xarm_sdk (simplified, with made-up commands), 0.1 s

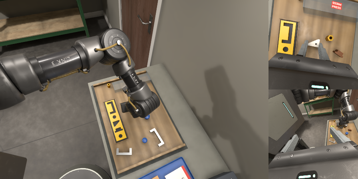R 373 -42 466, -51 79 -34, 85 52 -5, 110. L 451 442 60, -6 49 -87, 99 13 0, 35. Camera 395 80 799, 11 52 -85, 99 -15 4
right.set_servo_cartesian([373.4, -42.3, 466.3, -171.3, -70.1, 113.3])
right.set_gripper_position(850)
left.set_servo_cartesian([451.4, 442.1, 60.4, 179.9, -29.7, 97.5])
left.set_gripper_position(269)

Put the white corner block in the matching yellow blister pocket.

right.set_servo_cartesian([373.3, -42.1, 466.4, -171.4, -70.1, 113.3])
left.set_servo_cartesian([447.9, 438.7, 67.4, 180.0, -29.8, 87.9])
left.set_gripper_position(0)
